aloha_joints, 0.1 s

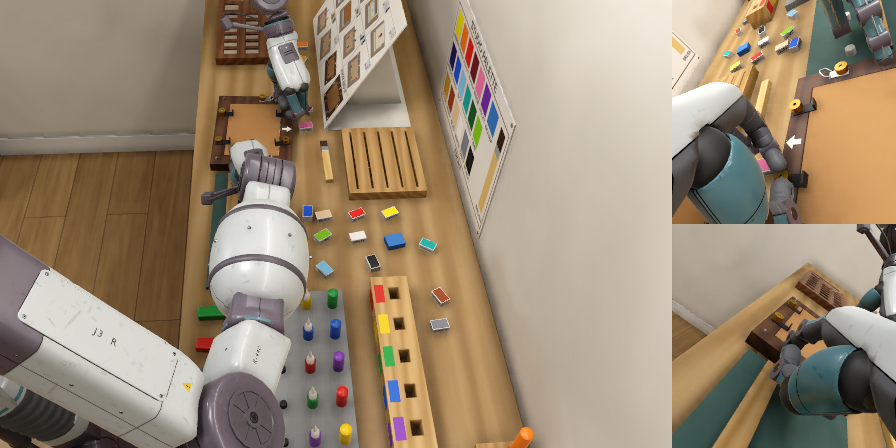R joints 48 28 -76 103 59 -39 -17, 463 167 12, 2 23 -97, 15 96 23, 0, tips 44 96 117, 40 136 150, 7 50 80. L joints 70 61 -92 85 -59 45 102, 604 347 23, 1 -2 -100, -19 98 -2, 0, tips 25 -43 133, 27 -73 135, 9 -54 86. Torso joints 563. Base. Camera 285 -734 988, 25 60 -76, 94 -34 4
[1.229, 1.068, -1.609, 1.481, -1.033, 0.793, 1.776, 0.00, 0.025, -0.043, 0.133, 0.027, -0.073, 0.135, 0.009, -0.054, 0.086, 0.830, 0.488, -1.328, 1.803, 1.026, -0.678, -0.301, 0.00, 0.044, 0.096, 0.117, 0.040, 0.136, 0.150, 0.007, 0.050, 0.080, 0.563, 0.000, 0.000, 0.000]

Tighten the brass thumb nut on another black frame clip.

[1.232, 1.017, -1.582, 1.401, -1.001, 0.968, 1.570, 0.00, 0.025, -0.056, 0.126, 0.029, -0.060, 0.128, 0.009, -0.054, 0.083, 0.843, 0.463, -1.347, 1.785, 0.960, -0.758, -0.255, 0.00, 0.045, 0.096, 0.118, 0.037, 0.110, 0.156, 0.007, 0.050, 0.080, 0.561, 0.000, 0.000, 0.000]
